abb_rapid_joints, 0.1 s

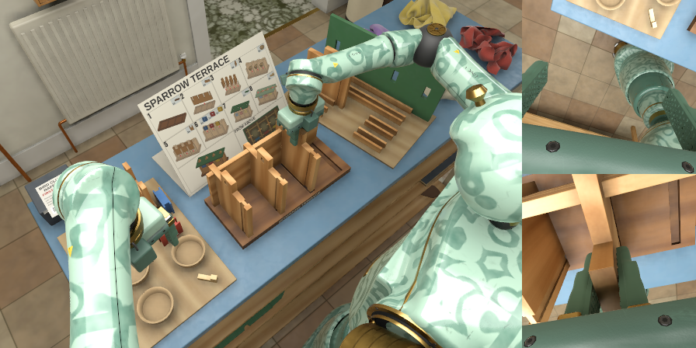R joints 94 32 -95 95 -122 103 40, 479 -142 186, 0 0 -100, -17 -99 0, 16. L joints 143 62 -118 101 161 -128 83, 403 360 402, 0 0 -100, 0 -100 0, 110. Torso joints 425. Base. Camera 111 406 1005, 37 -41 -83, -74 -67 0
T_ROB_R: MoveAbsJ [94.3,32.4,-95.0,95.3,-122.2,103.1,40.4], vmax, fine, tool0;
T_ROB_R: g_MoveTo 15.9;
T_ROB_L: MoveAbsJ [143.0,61.9,-117.7,101.4,160.7,-128.4,82.7], vmax, fine, tool0;
T_ROB_L: g_MoveTo 110.0;
Set_torso [425.5];
Set_base [0.0,0.0,0.0];

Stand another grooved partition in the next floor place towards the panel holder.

T_ROB_R: MoveAbsJ [93.7,32.4,-95.1,95.2,-122.4,102.5,40.5], vmax, fine, tool0;
T_ROB_R: g_MoveTo 0.3;
Set_base [-0.1,-0.1,0.0];
